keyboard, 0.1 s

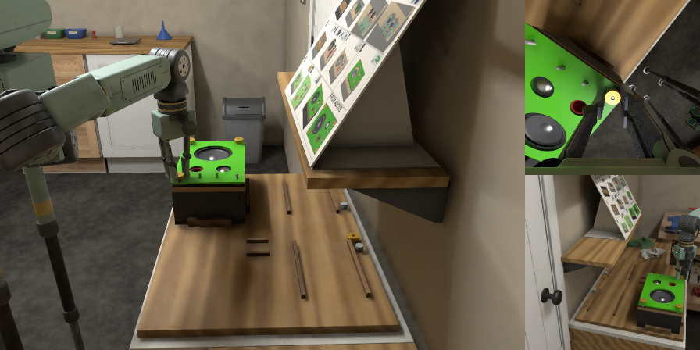R -194 436 920, 0 100 0, -80 0 -60, 23. Base. Camera 590, 0 44 90, 100 0 0

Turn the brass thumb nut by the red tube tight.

> s1 e8 x23
